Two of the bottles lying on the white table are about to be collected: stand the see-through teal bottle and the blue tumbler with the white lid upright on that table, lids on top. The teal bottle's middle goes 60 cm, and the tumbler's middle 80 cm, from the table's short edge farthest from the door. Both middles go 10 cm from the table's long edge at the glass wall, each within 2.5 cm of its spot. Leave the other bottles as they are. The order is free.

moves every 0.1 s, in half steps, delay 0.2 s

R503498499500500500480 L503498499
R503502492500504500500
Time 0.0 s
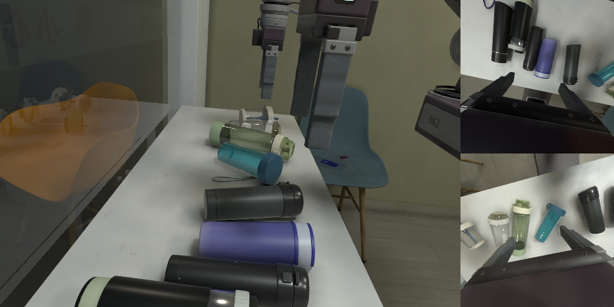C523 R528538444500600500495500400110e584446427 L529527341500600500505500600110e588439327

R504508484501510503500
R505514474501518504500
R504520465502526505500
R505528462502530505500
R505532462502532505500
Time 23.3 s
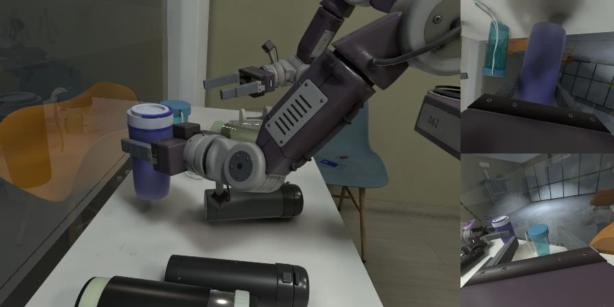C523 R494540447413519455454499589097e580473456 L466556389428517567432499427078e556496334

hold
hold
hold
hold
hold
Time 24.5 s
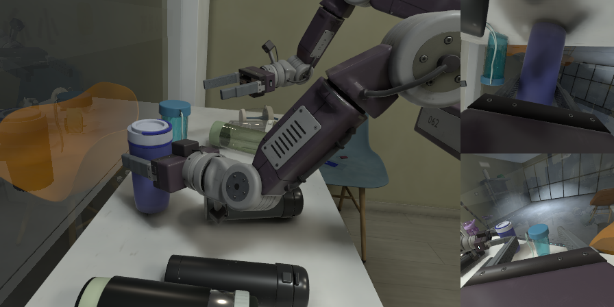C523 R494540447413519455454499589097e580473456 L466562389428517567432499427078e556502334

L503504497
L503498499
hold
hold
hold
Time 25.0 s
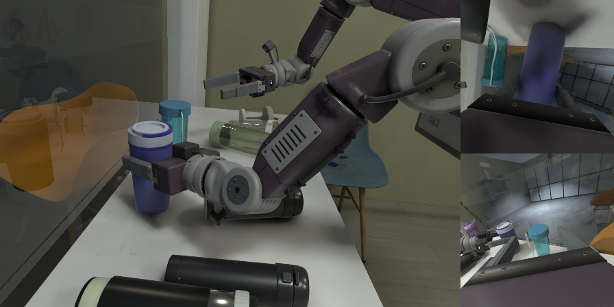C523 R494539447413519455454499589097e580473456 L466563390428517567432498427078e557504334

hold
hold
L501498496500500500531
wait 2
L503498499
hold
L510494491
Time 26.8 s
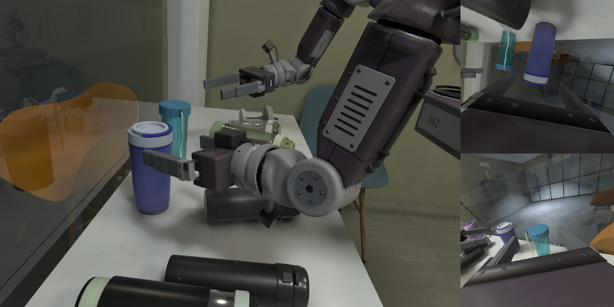C523 R494540447413519455454499589097e580473456 L485549372427518567432498427109e558477324

L506488496
hold
hold
hold
hold
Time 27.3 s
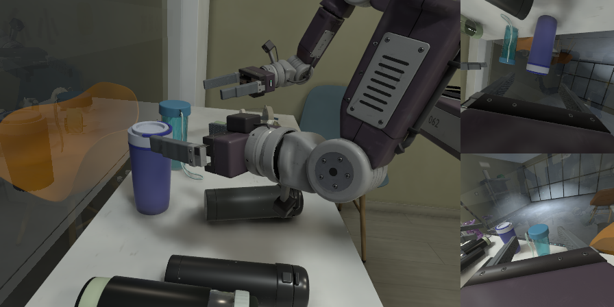C523 R494540447413519455454499589097e580473456 L488543369428518567432498427109e560471322

hold
hold
hold
hold
hold
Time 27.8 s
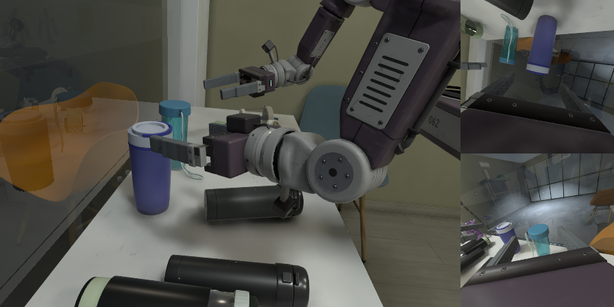C523 R494540447413519455454499589097e580473456 L488543369428517567432498427109e560471322

hold
hold
hold
hold
hold
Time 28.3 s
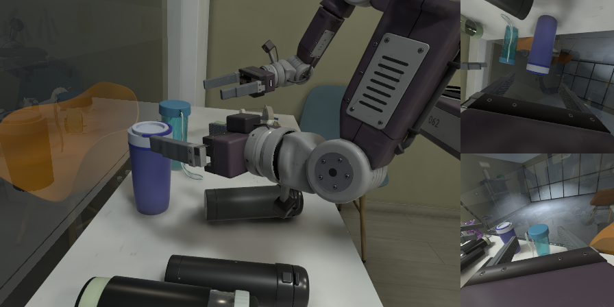C523 R494540447413519455454499589097e580473456 L488543369428517567432498427109e560471322

done
